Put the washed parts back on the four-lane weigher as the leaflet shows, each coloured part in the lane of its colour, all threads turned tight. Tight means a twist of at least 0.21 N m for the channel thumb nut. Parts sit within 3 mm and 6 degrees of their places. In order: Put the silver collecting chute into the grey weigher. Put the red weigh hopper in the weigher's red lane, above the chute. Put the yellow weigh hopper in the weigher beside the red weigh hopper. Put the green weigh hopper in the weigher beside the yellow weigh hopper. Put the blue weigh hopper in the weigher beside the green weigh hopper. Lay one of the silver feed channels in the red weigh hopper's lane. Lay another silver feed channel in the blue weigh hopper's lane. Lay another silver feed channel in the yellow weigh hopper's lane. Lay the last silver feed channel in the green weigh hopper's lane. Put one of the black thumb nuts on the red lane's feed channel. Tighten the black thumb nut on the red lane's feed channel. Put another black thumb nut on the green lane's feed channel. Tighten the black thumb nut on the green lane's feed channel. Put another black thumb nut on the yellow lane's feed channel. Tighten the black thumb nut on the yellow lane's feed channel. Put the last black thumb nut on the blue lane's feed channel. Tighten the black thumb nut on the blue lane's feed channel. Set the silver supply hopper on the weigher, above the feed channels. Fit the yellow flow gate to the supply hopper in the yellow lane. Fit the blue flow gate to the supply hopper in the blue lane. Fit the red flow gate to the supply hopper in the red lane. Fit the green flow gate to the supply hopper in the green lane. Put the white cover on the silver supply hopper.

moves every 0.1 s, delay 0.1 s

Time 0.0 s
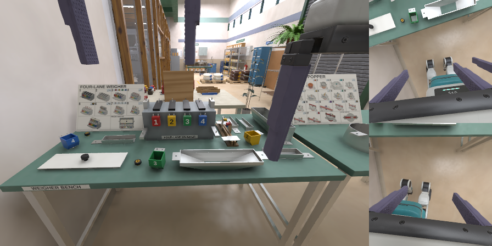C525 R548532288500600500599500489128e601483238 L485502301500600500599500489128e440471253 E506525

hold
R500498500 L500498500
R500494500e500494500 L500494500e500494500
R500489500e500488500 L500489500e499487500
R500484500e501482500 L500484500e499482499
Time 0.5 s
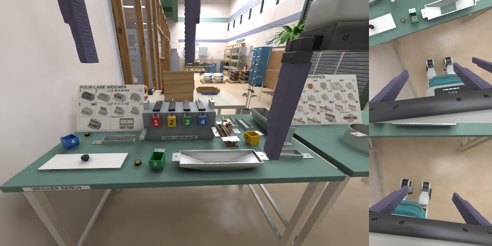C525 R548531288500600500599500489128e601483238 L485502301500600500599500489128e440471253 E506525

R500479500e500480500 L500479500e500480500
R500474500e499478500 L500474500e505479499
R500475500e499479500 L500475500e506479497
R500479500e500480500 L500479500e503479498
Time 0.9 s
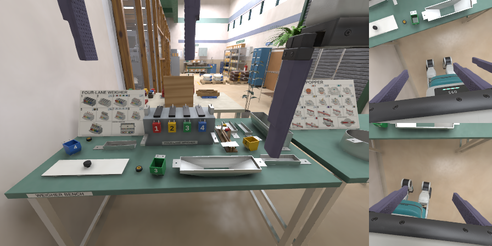C525 R548530288500600500599500489128e601483238 L485501301500600500599500489128e442471253 E506525

R500481500e500480500 L500480500e501479499
R500480500e500479500 L500480500e501479499
R500479500e500479500 L500479500e502479498
R500479500e500479500 L500479500e503479497
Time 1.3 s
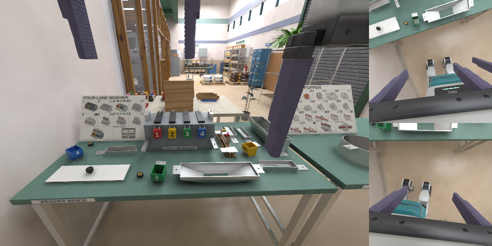C525 R548530288500600500599500489128e601483238 L485501301500600500599500489128e443471252 E506525

R500480500e500480500 L500480500e498480502
R500480500e500480500 L500480500e497480502
R500480500e500480500 L500480500e498480501
R500479500e500479500 L500479500e504479497
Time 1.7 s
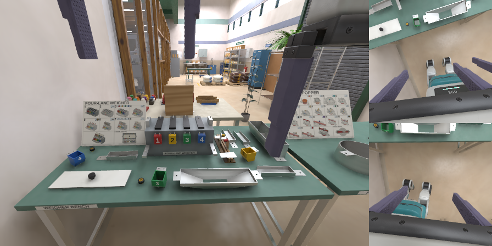C525 R548530288500600500599500489128e601483238 L485501301500600500599500489128e442471252 E506525

R500480500e500480500 L500480500e501479499
R500480500e500480500 L500480500e498480501
R500480500e500480500 L500480500e500480500
R500481500e500480500 L500481500e498480502
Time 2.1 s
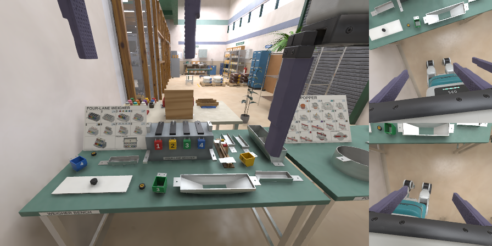C525 R548530288500600500599500489128e601483238 L485501301500600500599500489128e443471252 E506525

R500482500e500480500 L500481500e494481505
R500484500e501480500 L500484501e493480504
R500489500e502485500 L500490500e495484500
Re501493500 L500496500e498492499
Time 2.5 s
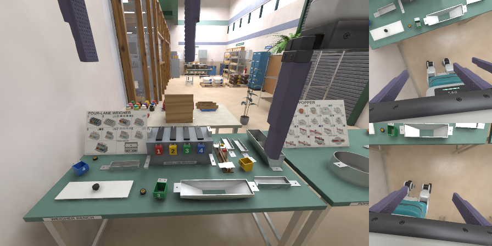C525 R548532288500600500599500489128e601483238 L485502301500600500599500489128e440471253 E506525

R500499500 L500498500
hold
hold
hold
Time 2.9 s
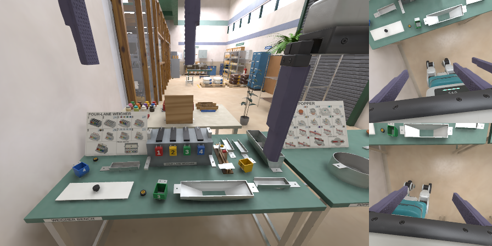C525 R548532288500600500599500489128e601483238 L485502301500600500599500489128e440471253 E506525

hold
L501500500500500499500
L504502500500500497500
L508503501499500495500
L511503501498499493500
L515503502498499490500
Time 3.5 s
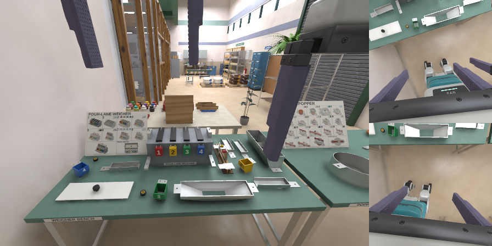C525 R548532288500600500599500489128e601483238 L488503302506600499599494489128e438471254 E506525

L518503501498499487500e488501501
R500500500 L521502500497498485500e487501501
L525500498495497483500e485502503
L529498498494496480500e482504504
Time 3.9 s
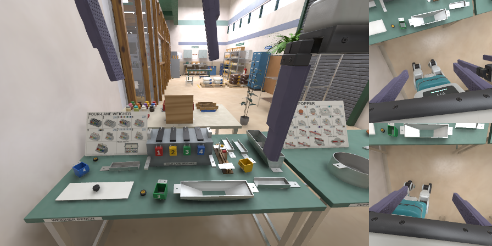C525 R548532288500600500599500489128e601483238 L496504302526597495596474492128e433472255 E506525

L531494497492494478500e480505504
L531488496490492476500e478505504
L531482496488491475500e476506504
L530477497486490473500e475508505
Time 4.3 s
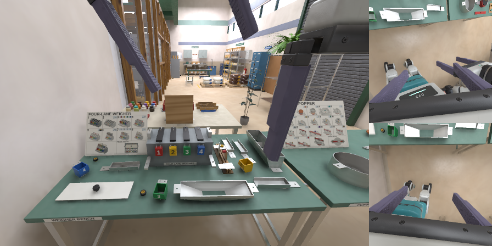C525 R548532288500600500599500489128e601483238 L510501300557581488582444507128e424474257 E506525

L528470499483488472500e473510504
L523464502480486471500e472511504
L517459507477485471500e471512503
L510457513473483472500e471514504
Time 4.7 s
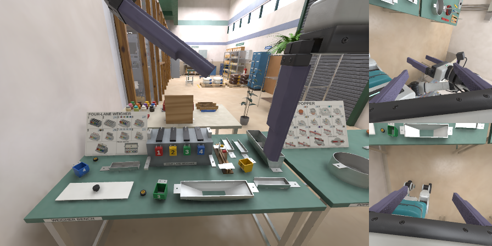C525 R548532288500600500599500489128e601483238 L521487300587546484548422539128e412479258 E506525

L502457520469482472500e471516503
L494460528466482473500
L488466535463481474500
L483474541459481476500
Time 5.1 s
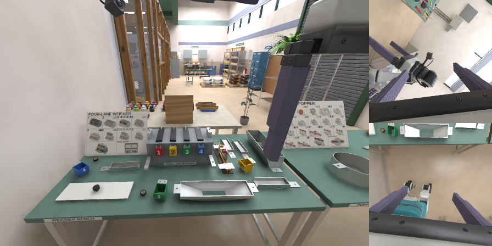C525 R548532288500600500599500489128e601483238 L521469310600502499502442581128e400486260 E506525

L478484545456482478500
L475495548454483479500
L474506549453484479500e483518505
L473517547451485479500e486518507
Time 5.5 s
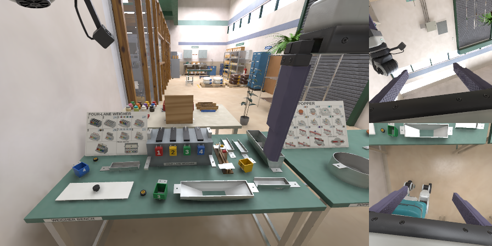C525 R548532288500600500599500489128e601483238 L511464330592480533468511594128e392493261 E506525

L473526544450485479500e489515506
L474532538450485479500e492513506
L473538532451484478500e494511506
L473545526452483479500e495510505
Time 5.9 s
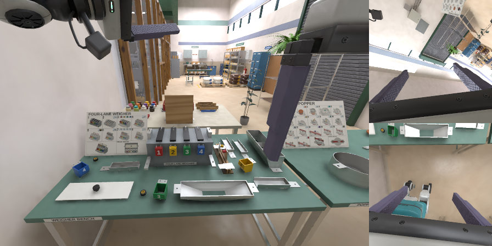C525 R548532288500600500599500489128e601483238 L500476348576491565467580550128e388499263 E506525

L471549520454482479500e496509505
L470554512455480479500e496509505
L468557504457478479500e495509504
L464559497459476480500e494510502
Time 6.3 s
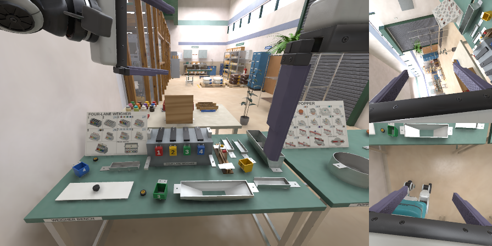C525 R548532288500600500599500489128e601483238 L487498355556521580494597478128e385504265 E506525

L460561491460474482500e493510501
L457562485462473485500e492511499
L454562479464472487500e491511497
L452561473466470488500
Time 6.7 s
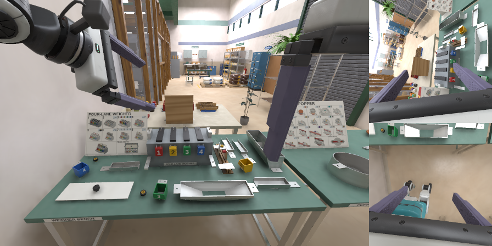C525 R548532288500600500599500489128e601483238 L469525350535556575535567434128e381509264 E506525

L452559468469470490500
L453556463471471493500
L455552460472471495500
L459547458473472496500
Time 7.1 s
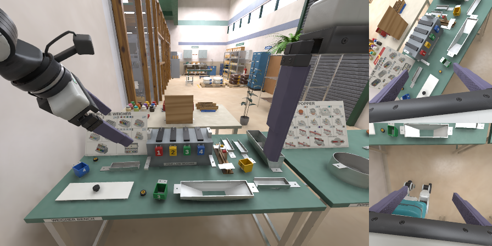C525 R548532288500600500599500489128e601483238 L449550335516582555573528437128e376516260 E506525

L464542457476475497500
L469537458478477498500e490513489
L473531460480480499500e492510489
L478525463482482500500e493510491
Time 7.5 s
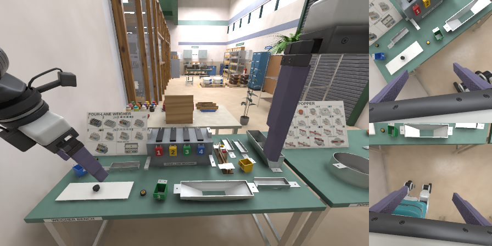C525 R548532288500600500599500489128e601483238 L434568317505596527593506463128e371523255 E506525

L482521466485485501500e494510492
L486517471487488501500
L490512477490491501500
L493509482492493501500
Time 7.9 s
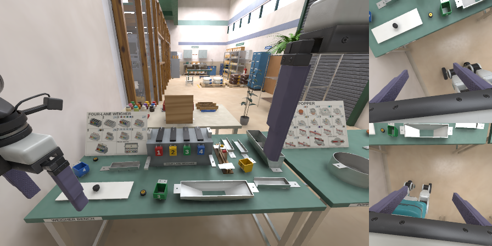C525 R548532288500600500599500489128e601483238 L426576303501600507598500483128e369527252 E506525

L495506487495495501500
L497503494497498500500
L499501498
L500500500
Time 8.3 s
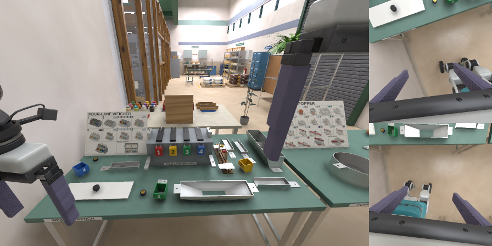C525 R548532288500600500599500489128e601483238 L424578298500600500599500488128e368528252 E506525

hold
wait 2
R498500500500501501500
R495501500500502503500
R490503499499504506500
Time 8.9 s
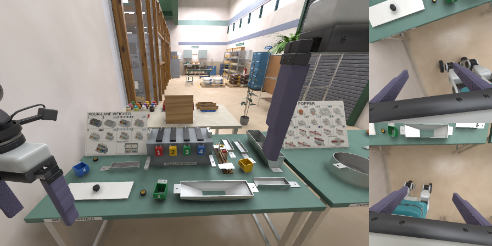C525 R547532288498600500599502487128e602484238 L425578298500600500599500488128e368528252 E506525

R485504499499506508500
R480503498498508511500
R476502497497511514500
R471501497495514516500
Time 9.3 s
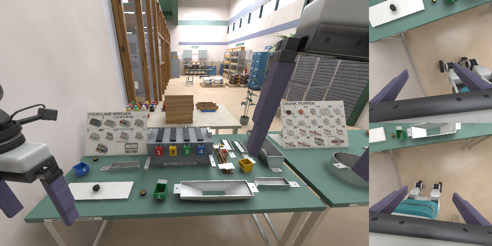C525 R539533287482598498595517475128e604486239 L425578298500600500599500488128e368528252 E506525

R467498496494516519500e509506498
R463494496492518521500
R462489496489521523500
R461484497485523525500
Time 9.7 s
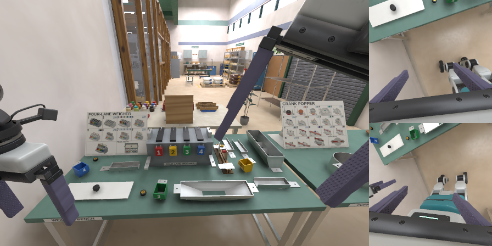C525 R523531285452588496575538447128e609489238 L425578298500600500599500488128e368528252 E506525

R461477498481525527500
R462470501477526528500
R466464505472528529500
R473459510467529531500
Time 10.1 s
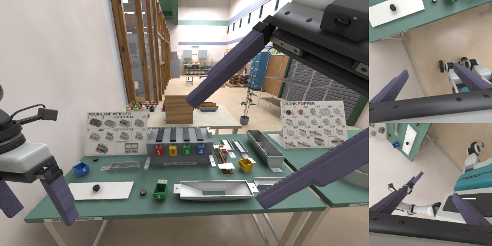C525 R507518286420559497530535411128e614494238 L425578298500600500599500488128e368528252 E506525

R481455516463529532500
R490454523459528533500
R500456530455527534500
R512460538451526535500
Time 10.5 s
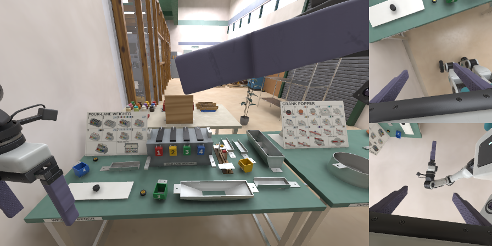C525 R502499295402516513483477404128e621502236 L425578298500600500599500488128e368528252 E506525

R523467544449525536500
R533478549447524537500
R542491553447524538500
R549505554449524538500
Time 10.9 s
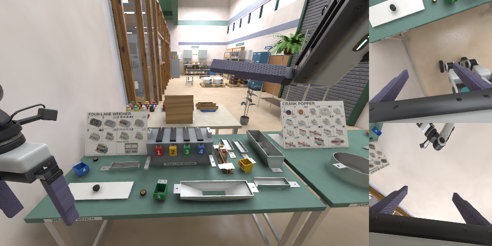C525 R515489316414487549491409460128e627510232 L425578298500600500599500488128e368528252 E506525

R554519551451524537500
R558531546454524535500e508515492
R560540539457525532500e505508490
R560546530460526529500
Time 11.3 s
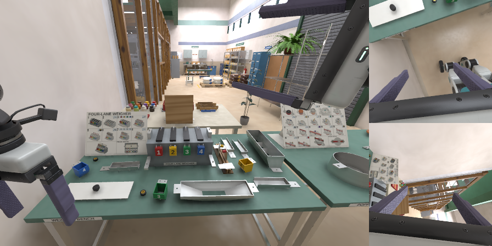C525 R540501336444496583540411522128e631517229 L425578298500600500599500488128e368528252 E506525

R558554521463526525500
R556558511465526521500
R553560500466526517500
R548560489468525514500
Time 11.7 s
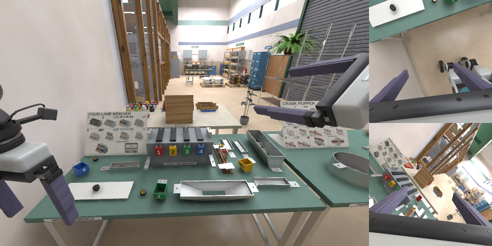C525 R564526341475531592577449538128e633521227 L425578298500600500599500488128e368528252 E506525

R543560479469524512500
R538559470469523511500
R532556462469521510500
R526551456470519508500
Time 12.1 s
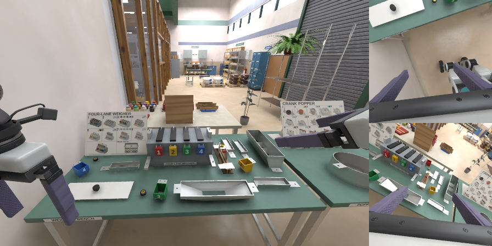C525 R581552329495567574595481525128e634523225 L425578298500600500599500488128e368528252 E506525

R520545451471517507500
R516539448472515506500
R512533448474514504500
R509526450476512503500e500499498
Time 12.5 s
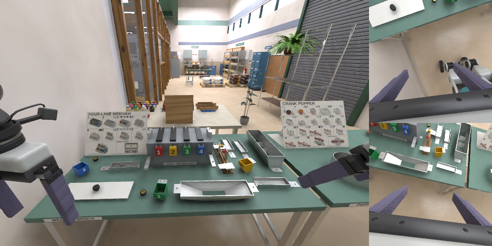C525 R588570306501591541600497505128e635526223 L425578298500600500599500488128e368528252 E506525

R507520454478510503500
R505515458481508502500
R504511463483506502500
R503507469486505501500
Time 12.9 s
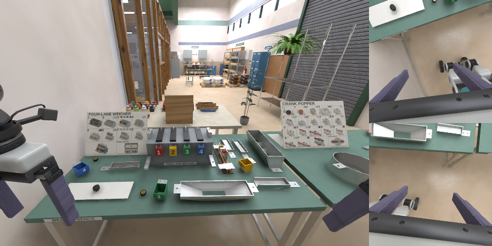C525 R590577288500599513600501493128e635528221 L425578298500600500599500488128e368528252 E506525

R502504476489504501500
R501503482492502500500
R501502489495501500500
hold
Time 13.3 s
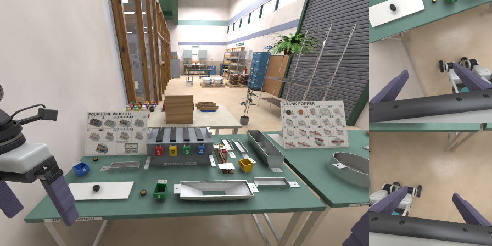C525 R591578279500600501599500489128e636529221 L425578298500600500599500488128e368528252 E506525

R500500499
hold
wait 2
B503500497
B510500491
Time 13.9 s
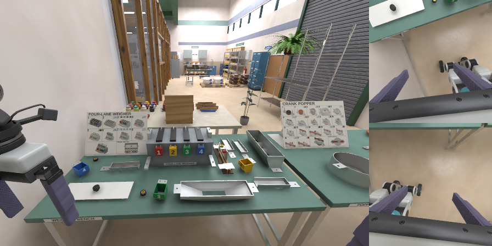C525 R591578279500600501599500489128e636529221 L425578298500600500599500488128e368528252 E506525

B519500482
R501501502499500500500 B529499472
L501501502 B539499464
B547498456
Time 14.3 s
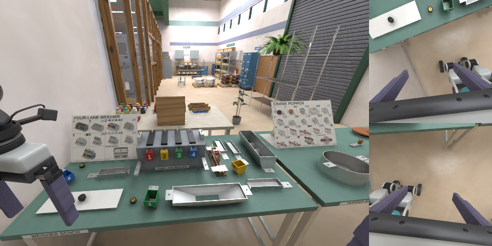C525 R591578279500600500599500489128e636529222 L425578298500600500599500488128e368528252 E506525

B554498450
R501500500 L501500501 B559497445
B563496441
B566496437
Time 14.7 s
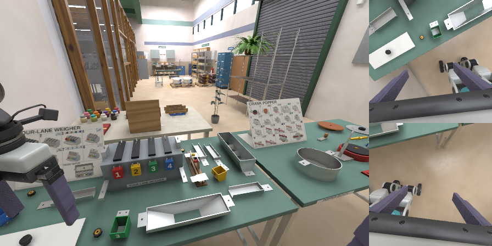C525 R591578279500600500599500489128e636529221 L425578298500600500599500488128e368528252 E506525

B567496436
B567496436
B566496438
B563496440
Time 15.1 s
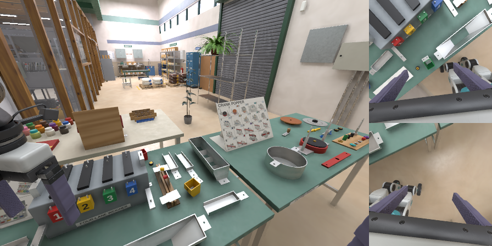C525 R591578279500600500599500489128e636529221 L425578298500600500599500488128e368528252 E506525

B559497444
B553498450
B546498456
B538498464
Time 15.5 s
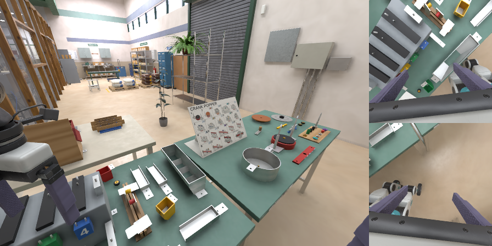C525 R591578279500600500599500489128e636529221 L425578298500600499599500488128e368528252 E506525

R500500499 B530499472
B521500480
B511500489
R499499499 L498499498 B502500499
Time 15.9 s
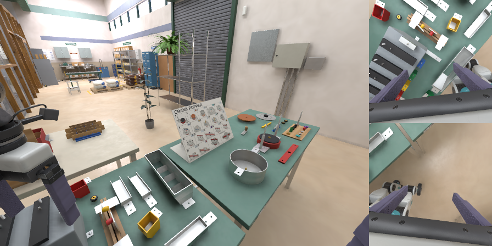C525 R591578279500600500599500489128e636528221 L425578298500600499599500488128e368528252 E506525

B499500508
B499500516
L500501501 B500500524
R500501502 L500501501500499500500 B501500532
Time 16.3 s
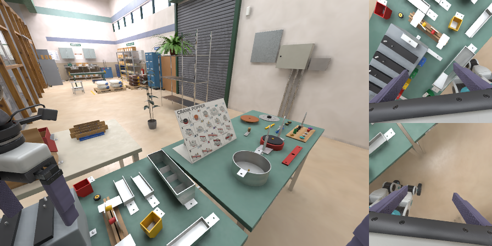C525 R591578279500600500599500489128e636528221 L424578298500600500599500488128e368528252 E506525

B501500539
R499500500 L499500499 B500500546
B500500552
B500500558
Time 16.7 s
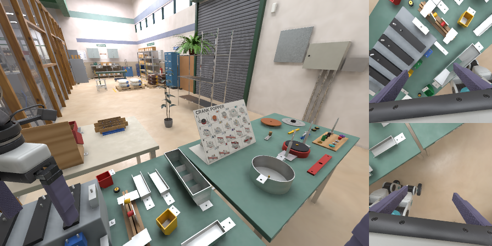C525 R591578279500600500599500489128e636528222 L424578298500600500599500489128e368529251 E506525

B500500564
R500500501 B500500569
B500500573
B500500577
